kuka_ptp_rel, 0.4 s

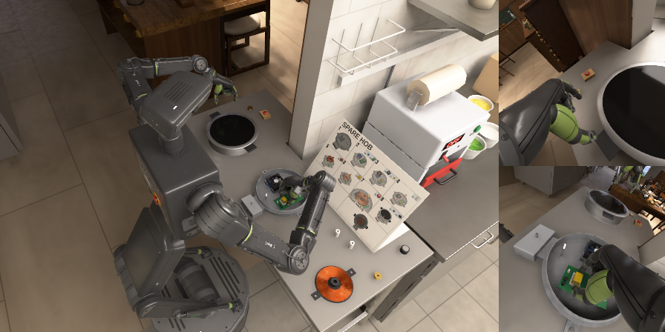R joints 37 27 -38 92 82 -93 -44, 399 -89 31, -27 1 -96, -2 100 2, 17, tips 15 25 124, 15 69 125, 7 44 66, -10 42 59, -22 40 54. L joints 11 89 -22 94 106 -45 -11, 443 464 113, -4 -19 -98, -98 19 1, 47, tips 15 -4 124, 15 -90 125, 6 -44 74, -10 -41 66, -21 -39 59. Torso joints 459. Base. Camera -174 -710 1205, 35 54 -76, 85 -52 2

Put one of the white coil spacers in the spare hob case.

R: PTP_REL {A1 0.36, A2 0.14, A3 0.19, A4 0.29, A5 0.34, A6 -0.41, A7 0.42}
R: GRIP(17.5)
R: SET_thumb({thumb_x -0.1, thumb_y 0.5, thumb_z 1.0})
R: SET_middle({middle_x -0.5, middle_y -0.3, middle_z 3.8})
R: SET_ring({ring_x 0.1, ring_y -0.1, ring_z 2.9})
R: SET_little({little_x -0.2, little_y -0.6, little_z 3.0})
L: GRIP(47.7)
